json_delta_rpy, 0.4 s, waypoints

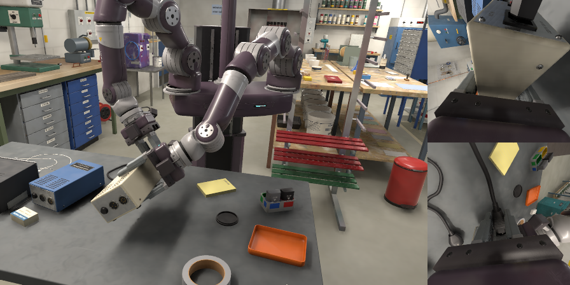R 311 -294 131, 42 47 -78, 34 72 61, 27. L 437 -364 120, 3 -85 -52, 24 51 -82, 71. Base. Camera 1131 -341 505, -90 23 -37, 23 97 4

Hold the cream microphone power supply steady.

{"right": {"position": {"x": -2.4, "y": 1.8, "z": 0.4}, "rotation": {"roll": -0.3, "pitch": 0.5, "yaw": 0.1}, "grip": 0.00}, "left": {"position": {"x": 0.1, "y": 1.3, "z": 2.3}, "rotation": {"roll": -0.5, "pitch": 0.6, "yaw": -0.1}, "grip": 0.65}, "base": {"forward": 0.2, "left": 0.1, "turn_left": 0.0}}
